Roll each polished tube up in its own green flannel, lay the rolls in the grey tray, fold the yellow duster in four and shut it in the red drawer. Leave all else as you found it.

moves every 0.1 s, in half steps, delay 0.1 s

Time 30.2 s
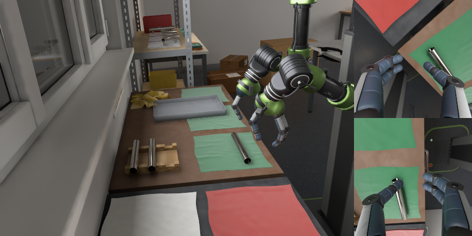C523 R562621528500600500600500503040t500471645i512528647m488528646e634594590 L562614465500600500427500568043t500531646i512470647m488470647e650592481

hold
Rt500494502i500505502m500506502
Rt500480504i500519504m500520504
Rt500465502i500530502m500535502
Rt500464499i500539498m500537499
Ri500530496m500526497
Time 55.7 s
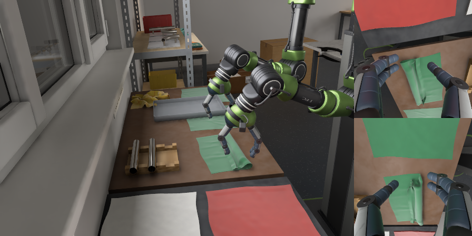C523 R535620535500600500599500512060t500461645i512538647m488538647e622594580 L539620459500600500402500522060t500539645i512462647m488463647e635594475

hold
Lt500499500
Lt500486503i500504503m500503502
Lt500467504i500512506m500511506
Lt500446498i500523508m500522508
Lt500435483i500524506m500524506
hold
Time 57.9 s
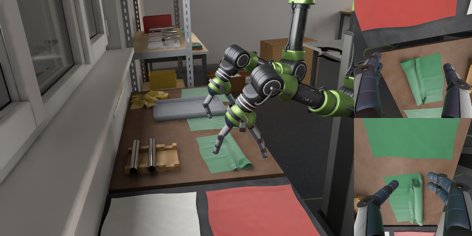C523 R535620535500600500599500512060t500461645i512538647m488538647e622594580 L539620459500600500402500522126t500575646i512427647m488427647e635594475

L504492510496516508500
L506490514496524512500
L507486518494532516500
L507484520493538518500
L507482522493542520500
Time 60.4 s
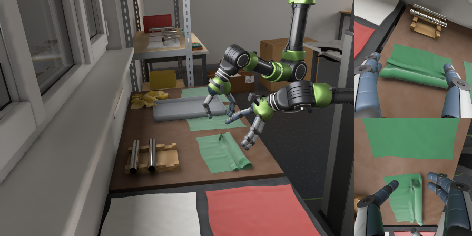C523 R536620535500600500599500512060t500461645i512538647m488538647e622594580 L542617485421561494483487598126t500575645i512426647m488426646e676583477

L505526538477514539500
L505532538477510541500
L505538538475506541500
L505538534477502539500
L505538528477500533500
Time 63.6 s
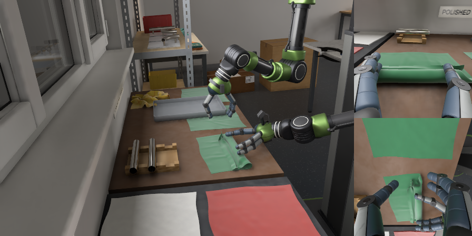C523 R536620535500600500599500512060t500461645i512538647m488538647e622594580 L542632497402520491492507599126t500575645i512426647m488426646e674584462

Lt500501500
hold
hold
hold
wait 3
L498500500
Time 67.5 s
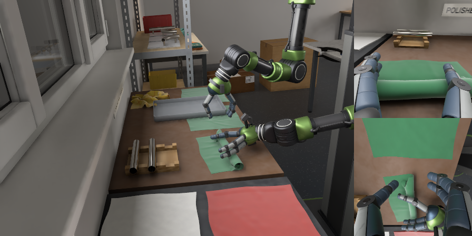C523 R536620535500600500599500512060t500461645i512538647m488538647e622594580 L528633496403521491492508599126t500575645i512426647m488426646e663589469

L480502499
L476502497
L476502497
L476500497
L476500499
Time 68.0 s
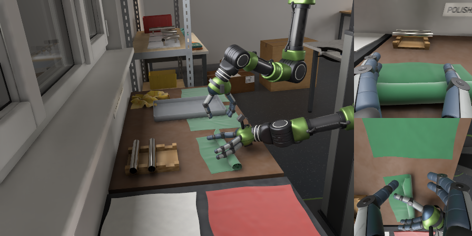C523 R535620535500600500599500512060t500461645i512538647m488538647e622594580 L523633495403521491492508599126t500575645i512426647m488426646e659590470

L476502499
L476502499
L476500497
L476502497
L476502497
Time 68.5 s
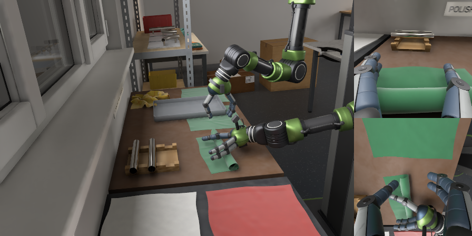C523 R536620535500600500599500512060t500461645i512538647m488538647e622594580 L518633495403521491493508599126t500575645i512426647m488426646e655591471

L476502497
L476500497
L482500499
hold
hold
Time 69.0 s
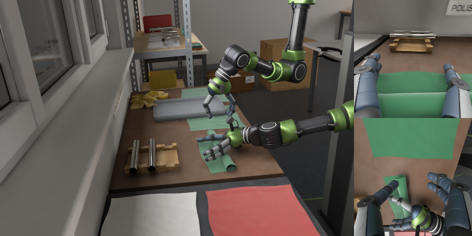C523 R535620535500600500599500512060t500461645i512538647m488538647e622594580 L514634494403521491492508599126t500575645i512426647m488426646e651592472

hold
L500498500
hold
L502498500
L502496500
L502494500
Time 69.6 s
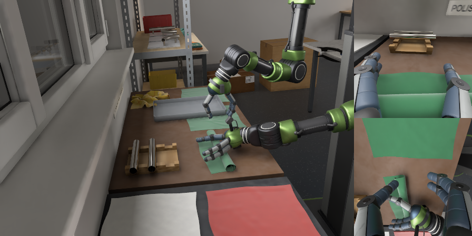C523 R535620535500600500599500512060t500461645i512538647m488538647e622594580 L514634494403521491492508599126t500575645i512426647m488426646e651592472

L500490500
L502484500
L504480502
L508478502
L518480503
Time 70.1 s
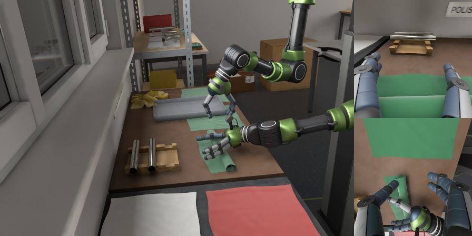C523 R535620535500600500599500512060t500461645i512538647m488538647e622594580 L514632494403521491492508599126t500575645i512426647m488426646e652592472

L528482503
L542486503
L552486506
L556490506
L554490506
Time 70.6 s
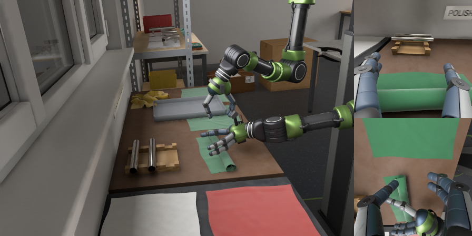C523 R535620535500600500599500512060t500461645i512538647m488538647e622594580 L520629495403521491492508599126t500575645i512426647m488426646e659590470

L544494505
L534496503
L520496501
L512498500
hold
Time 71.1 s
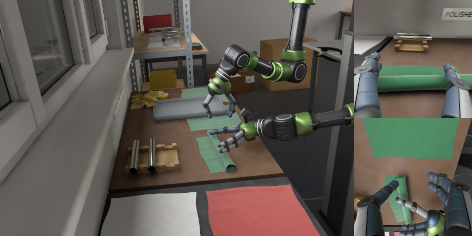C523 R535620535500600500599500512060t500461645i512538647m488538647e622594580 L527628495403521491492508599126t500575645i512426647m488426646e664588469

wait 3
L504500502
L506502502
L506504502500498500500
L508506502
L508508502
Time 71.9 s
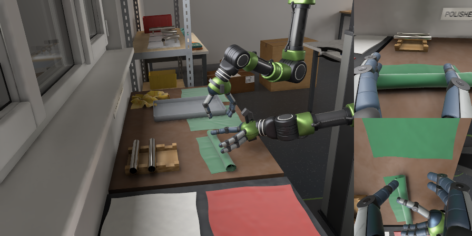C523 R535620535500600500599500512060t500461645i512538647m488538647e622594580 L528628496403521490492508599126t500575645i512426647m488426646e665588468

L508508502500498500500
L508508502
L508506502
hold
hold
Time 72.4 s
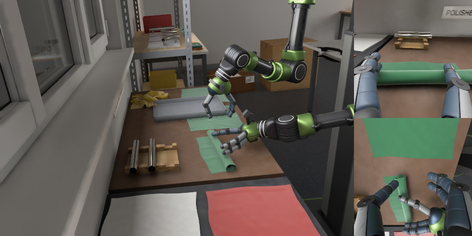C523 R535620535500600500599500512060t500461645i512538647m488538647e622594580 L529630496403521489491508599126t500575645i512426647m488426646e665588467

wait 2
L502500500
L502502500
L502504500
L502504500
L502506502
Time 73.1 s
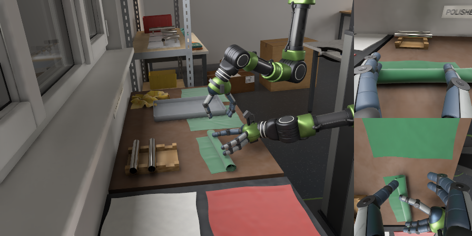C523 R535620535500600500599500512060t500461645i512538647m488538647e622594580 L530631496403521489491508599126t500575645i512426647m488426646e665588467

hold
L502506502
L502506500
L502498500
hold
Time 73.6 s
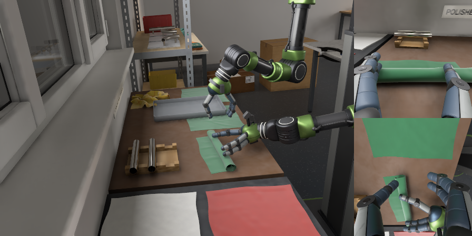C523 R536620535500600500599500512060t500461645i512538647m488538647e622594580 L530631496403520490491508599126t500575645i512426647m488426646e665588467

hold
hold
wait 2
L500500500
L492502500
L484502500
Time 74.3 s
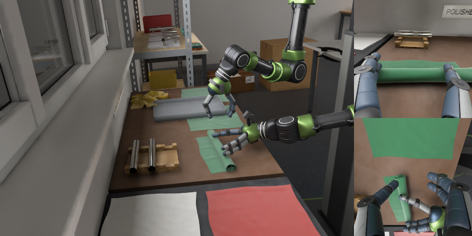C523 R536620535500600500599500512060t500461645i512538647m488538647e622594580 L530631496403521490491508599126t500575645i512426647m488426646e665588468

L478504497
L474502497
L474502497
L474502497
L474502497
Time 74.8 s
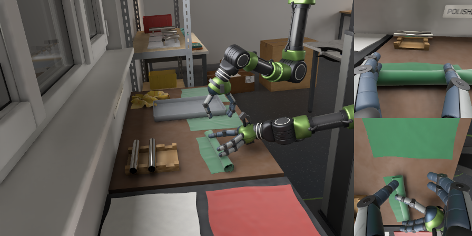C523 R535620535500600500599500512060t500461645i512538647m488538647e622594580 L525631496403521490491508599126t500575645i512426647m488426646e660590469

L474502497
L474502497
L474502497
L474502497
L474502497
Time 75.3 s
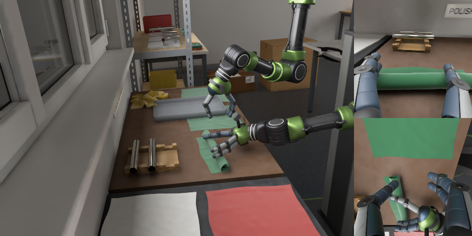C523 R535620535500600500599500512060t500461645i512538647m488538647e622594580 L520632495403521490491508599126t500575645i512426647m488426646e656591471

L474500497
L474502497
L472502497
L472500497
L474500497
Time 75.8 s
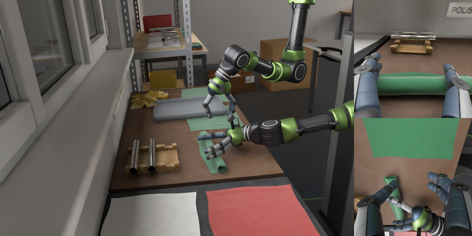C523 R535620535500600500599500512060t500461645i512538647m488538647e622594580 L514632494403521490491508599126t500575645i512426647m488426646e651592472

L474500497
L474500497
L474502497
L474502497
L474504497
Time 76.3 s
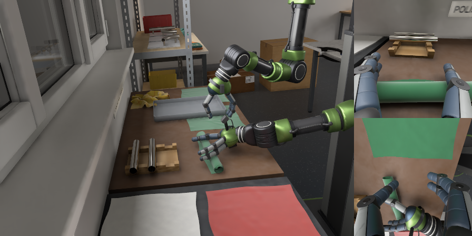C523 R535620535500600500599500512060t500461645i512538647m488538647e622594580 L509633494403521489491508599126t500575645i512426647m488426646e646593473

L474504497
L472504497
L474506497
L474506497
L474506497
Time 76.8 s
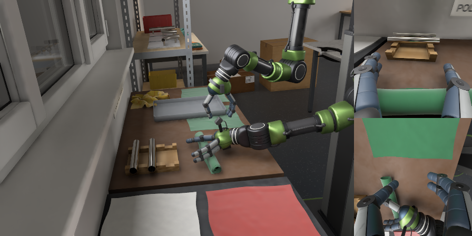C523 R536620535500600500599500512060t500461645i512538647m488538647e622594580 L503634493403521489491508599126t500575645i512426647m488426646e640594474

L476504497
L482504499
hold
hold
L502502500m500501501
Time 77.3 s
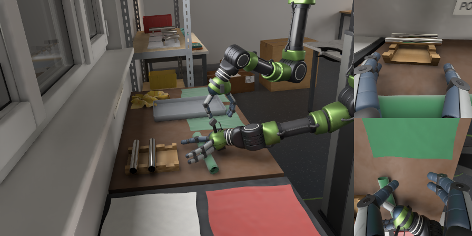C523 R535620535500600500599500512060t500461645i512538647m488538647e622594580 L499634493403522489491509599126t500575645i512426647m488426646e637594474

hold
hold
L502498500500500502500t500495500i500505500m500506501
L502494502t500488500i500512500m500513500
L502488502t500488500
L502480502t500489499i500510499m500510499
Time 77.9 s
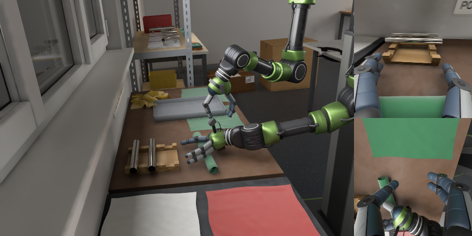C523 R535620535500600500599500512060t500461645i512538647m488538647e622594580 L499634492403522489491509599116t500567646i512434647m488435647e637594474

L502472500t500489499i500510499m500510499
L504466498t500488500i500511500m500511500
L508462492502500496500t500487500i500512500m500512500
L516458484504500490500t500487500i500512500m500513500
L527454471507502482500t500488500i500511500m500512500
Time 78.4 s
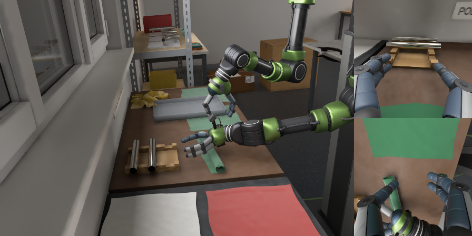C523 R536620535500600500599500512060t500461645i512538647m488538647e622594580 L500629492403522490491508599082t500549645i512450647m488451647e639594474

L539452457509502472500t500488500i500512500m500512500
L550452445511502464500t500488500i500512500m500512500
L558452438511502458500t500489500i500512500m500512500
L562454434511502456500t500495500i500506500m500505500
L562458436509502454500t500496500i500505500m500505500
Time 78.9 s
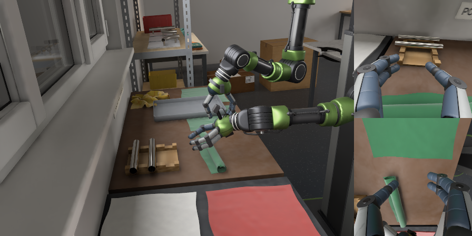C523 R536620535500600500599500512060t500461645i512538647m488538647e622594580 L508620483409542494495503600047t500532645i512467647m488468647e646593476

L560462440507502452500t500494499i500504499m500504499
L558468446505500452500t500483495i500513497m500513497
L555472452503500452500t500497499i500503499m500503499
L553476456503500452500t500504501i500499501m500499501
L553478460501500450500m500495502
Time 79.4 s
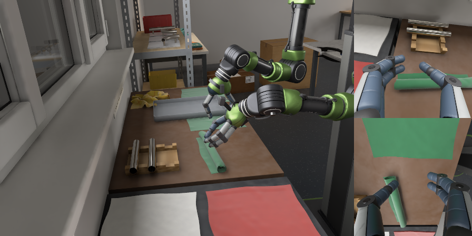C523 R535620535500600500599500512060t500461645i512538647m488538647e622594580 L519614472427568497496500600029t500522643i512476645m488476645e642593477

L551480459501500450500
L551480459501500450500
L551480459501500450500
L551480459501500450500
L549480461501500452500
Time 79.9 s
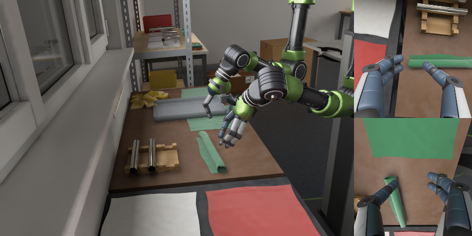C523 R535620535500600500599500512060t500461645i512538647m488538647e622594580 L530611464452588498496500600039t500529645i512472647m488472647e632594474

L543482465501500458500
L531486477501502470500
hold
hold
hold
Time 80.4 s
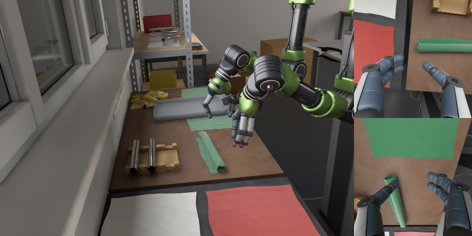C523 R535620535500600500599500512060t500461645i512538647m488538647e622594580 L537609459473596499496500600039t500529645i512472647m488472647e624594471

hold
hold
R498500494t500502500i500498500m500498500
R494500484t500508499i500494499m500494499
R487500468t500503500i500498500m500498500
R479500453t500500501
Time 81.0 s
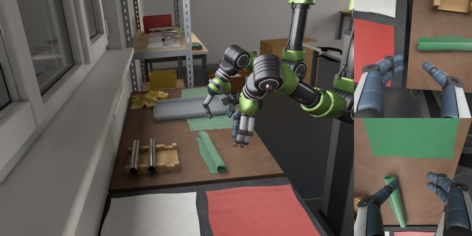C523 R535620533500600500599500512052t500466645i512534646m488534646e621593579 L537609459474596499496500600039t500529645i512472647m488472647e624593471

R470500439
R464500427t500498500i500501500
R462500419
R460500417
R460500415
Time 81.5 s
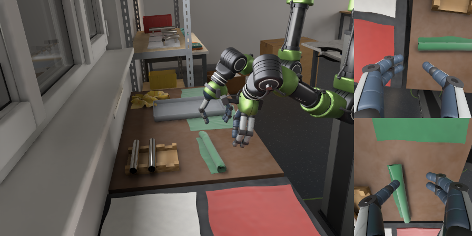C523 R529621521500600501599499512056t500463645i512536647m488535647e611591571 L537609459473596499496500600039t500529645i512472647m488472647e624593471

R460500415
R460500415
R460500417
R464500423
R468500431
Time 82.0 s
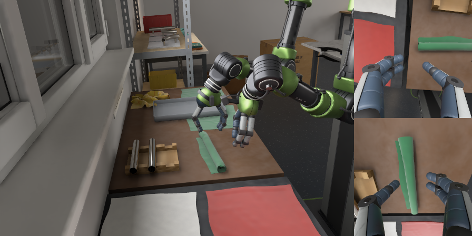C523 R520621505500600501599499512056t500463645i512536647m488535647e601586560 L537609459473596499496500600039t500529645i512472647m488472647e624593471

R478500447
R483498461
hold
hold
R500498498
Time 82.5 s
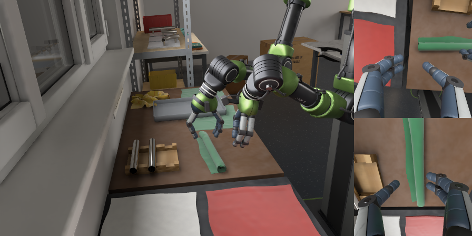C523 R516621496500600501599500512056t500463645i512536647m488535647e596583554 L537609459473596499496500600039t500529645i512472647m488472647e624594471

hold
hold
R502498502498500504500
R502498502498500510500
R504500502497500518500
R506500502497500526500
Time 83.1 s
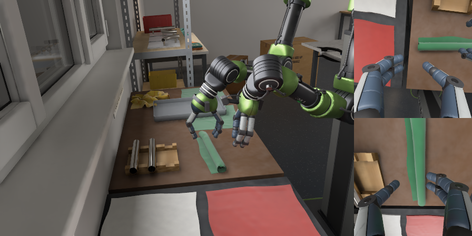C523 R516621495496600500599504512056t500463645i512536647m488535647e598583555 L537609459473596499496500600039t500529645i512472647m488472647e624594471

R506500502495500536500
R506500502495500542500
R508500502495500546500
R508500502495500548500
R508500502493500548500
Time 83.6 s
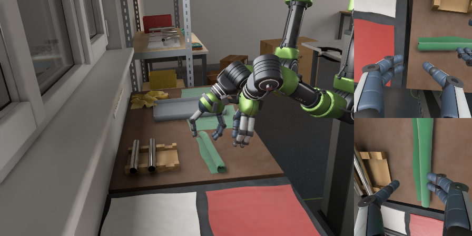C523 R516621495467594497594533511056t500463645i512536647m488535647e608588561 L537609459473596499496500600039t500529645i512472647m488472647e624594471

R508500502493500548500
R508502502493498548500
R508500500495498550500
R508502500495498550500
R508502500495500548500
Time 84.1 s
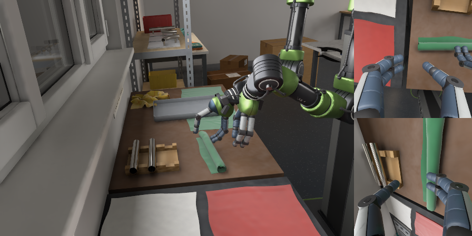C523 R517621495439579493578561509056t500463645i512536647m488535647e617592569 L537609459473596499496500600039t500529645i512472647m488472647e624593471

R508502500495500544500
R506502500495498540500
R506502500495498532500
R504500500497498524500
hold
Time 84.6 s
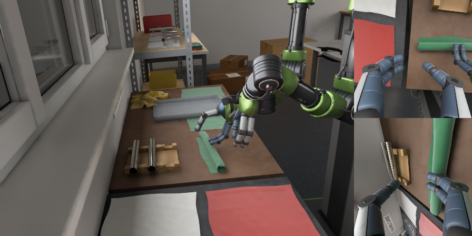C523 R517622495424564490563577508056t500463645i512536647m488535647e620593572 L537609459473596499496500600039t500529645i512472647m488472647e624593471

hold
hold
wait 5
R502498504
hold
hold
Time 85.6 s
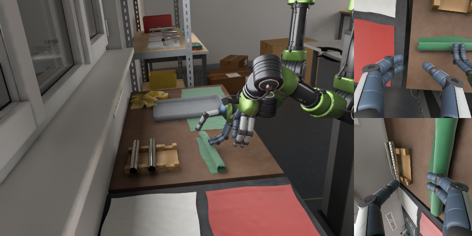C523 R517622495422562490561579508056t500463645i512536647m488535647e621593573 L537609459473596499496500600039t500529645i512472647m488472647e624593471

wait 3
R502502500
R502504500
R502504500
R502504502
R502504502
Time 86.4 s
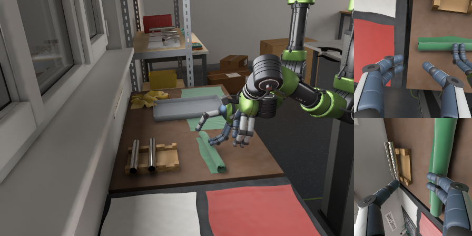C523 R517622495422562490561579508056t500463645i512536647m488535647e621593572 L537609459473596499496500600039t500529645i512472647m488472647e624593471

R502504502
R502506502
hold
R502504502
R502504502
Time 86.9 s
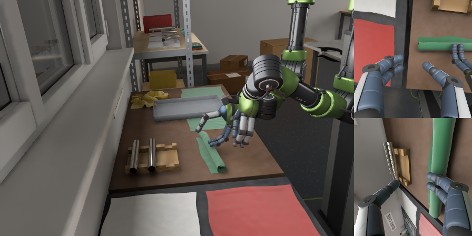C523 R517623495422562490561579508056t500463645i512536647m488535647e621593572 L537609459473596499496500600039t500529645i512472647m488472647e624593471

R502506502
R502506502
R502506502
R500506500
R500506500
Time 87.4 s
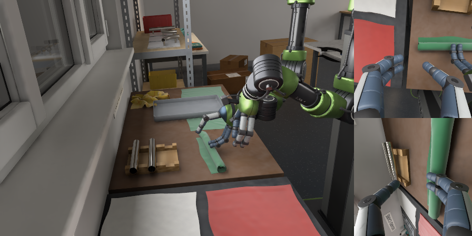C523 R517625495422562490561579508056t500463645i512536647m488535647e621593572 L537609459473596499496500600039t500529645i512472647m488472647e624593471

hold
R502498502
Ri500502500m500502500
Ri500503500m500503500
hold
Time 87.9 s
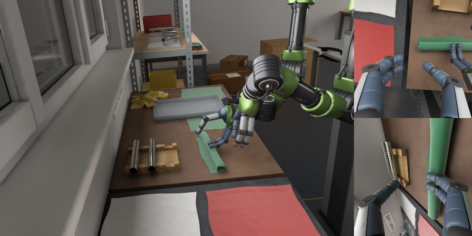C523 R517625495422562490561579508055t500463645i512535646m488535646e621593572 L537609459473596499496500600039t500529645i512472647m488472647e624593471

hold
hold
Ri500502501m500502501
R494500500
R486502500
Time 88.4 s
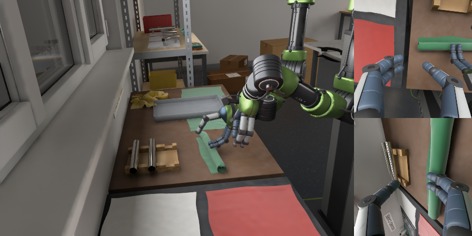C523 R517625495422562490561579508056t500463645i512536647m488536647e620593572 L537609459473596499496500600039t500529645i512472647m488472647e624593471

R480502499m500502500
R478502499
R476502497i500503500m500503500
R476502497
R476502497
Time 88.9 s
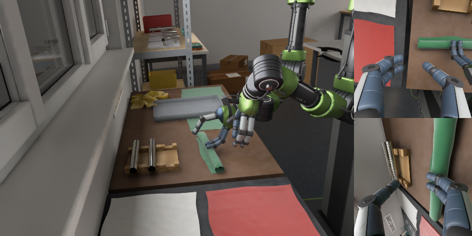C523 R513625495422562490561579508055t500463645i512535647m488535647e618592570 L537609459473596499496500600039t500529645i512472647m488472647e624593471

R478502499m500504500
R476502499i500503500
R476502499
R476502497
R476502499i500503500
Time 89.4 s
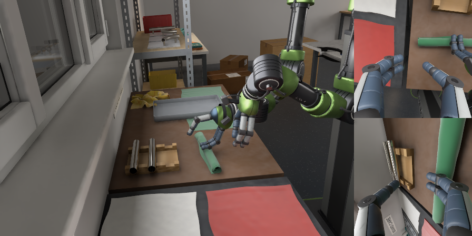C523 R508625494422562490561579508056t500463645i512536647m488536647e616591568 L537609459473596499496500600039t500529645i512472647m488472647e624593471

R476504499
R476502499
R476502497
R476502497
R476502499
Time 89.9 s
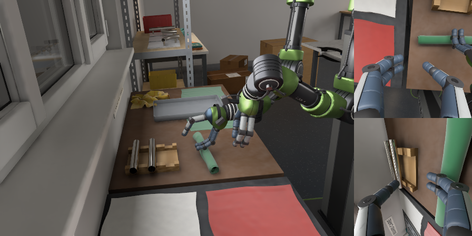C523 R504625494422562490562578508056t500463645i512536647m488536647e613590565 L537609459473596499496500600039t500529645i512472647m488472647e624593471

R476502499
R478502499i500502500
R478502499
R478502499i500501500
R480502499
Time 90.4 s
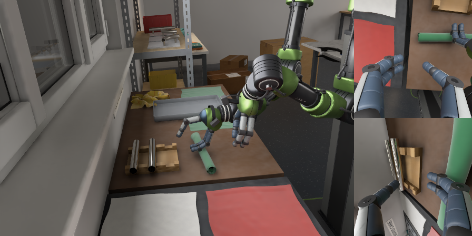C523 R499626493422562490561579508058t500463645i512538647m488537647e610589563 L537609459473596499496500600039t500529645i512472647m488472647e624594471

R486502500
R492500500i500499500
Ri500498500m500500501
hold
Rm500499500
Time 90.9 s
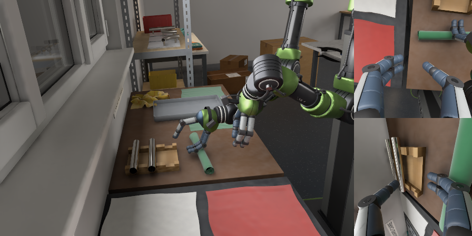C523 R496626493422562490561579508058t500463645i512537647m488538647e608589562 L537609459473596499496500600039t500529645i512472647m488472647e624594471

Rm500498499
hold
hold
hold
R502496502
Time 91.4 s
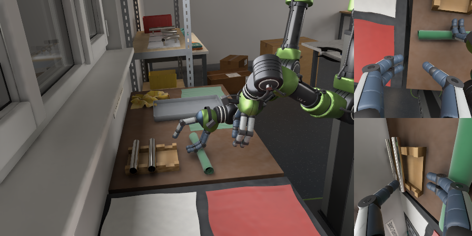C523 R496626493422562490561579508056t500463645i512536647m488536646e608589562 L537609459473596499496500600039t500529645i512472647m488472647e624593471

R502494502
R502488502
R502484502
R504480502500500498500
R506478502500500494500
